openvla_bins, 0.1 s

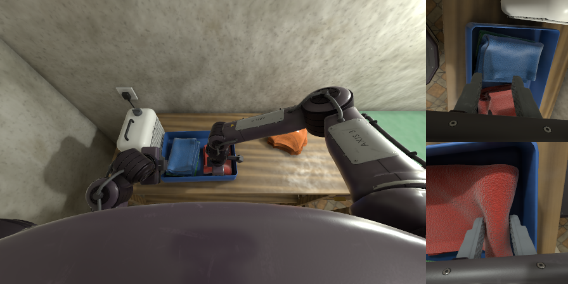R 20 128 757, 0 47 88, 1 88 -47, 32. L -191 85 584, -1 13 99, -2 -99 13, 38. Base. Head 0 60. Camera 761, 0 -50 -87

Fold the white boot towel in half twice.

128 127 124 128 128 128 73 128 128 128 128 128 128 87 128 128 128 128 128
